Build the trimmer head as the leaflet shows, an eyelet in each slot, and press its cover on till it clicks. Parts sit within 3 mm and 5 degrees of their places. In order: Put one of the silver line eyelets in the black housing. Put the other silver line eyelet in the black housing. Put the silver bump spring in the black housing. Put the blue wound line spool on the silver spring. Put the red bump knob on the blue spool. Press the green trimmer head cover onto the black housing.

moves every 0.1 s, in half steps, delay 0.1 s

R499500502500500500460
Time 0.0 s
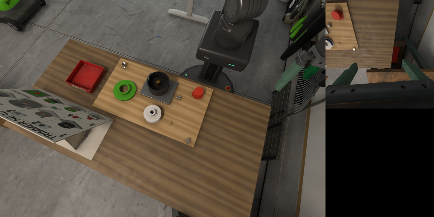C570 R585589291485594470595504468110e582504395

R492506499499506497460
R478514495498518495460
R468522493497528492500
R464526492496534490460
R464526492494536489460
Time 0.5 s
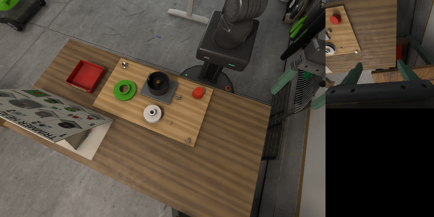C570 R580593290485594471589499454074e582504393

R466524492494536489462
R468522493494538489500
R468522493494538489500
R468522493494538489500
R470522494494536489500
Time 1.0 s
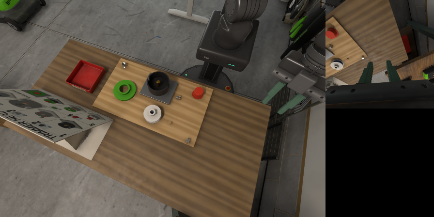C570 R571599287485594471567487427032e582504388

R473520493494536489500
R472520495494538489500
R474520495494538489500
R474520495496536490500
R474520494496536490500
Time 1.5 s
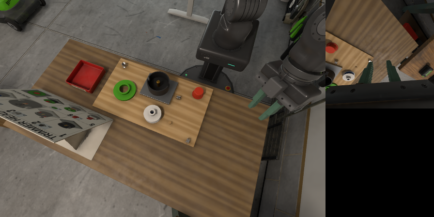C570 R564605285485594471536477409032e582505383

R474520494494538489500
R476520494494538489500
R476520496494536489500
R474520495494536489500
R476520494493536491500
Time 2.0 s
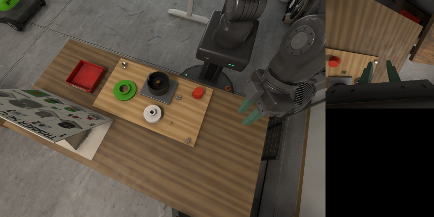C570 R557611283486595471500471404032e581506377

R476520494495536491500
R476520496494538489500
R476518496494538489500
R476518496494536489500
R478520495494536489500
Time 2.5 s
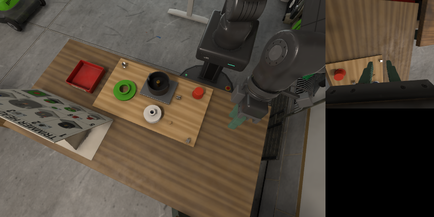C570 R551617282485595471465468412032e579508372

R478520495494538489500
R478520495494536489500
R476520496494536489500
R476520496494538489500
R478520495494538489500
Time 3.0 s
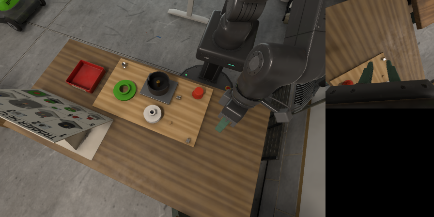C570 R544622280485595471434469432032e577510366

R478522495495536491500
R478522495493536491500
R478522495494536489500
R477522497494536489500
R476522496494536489500
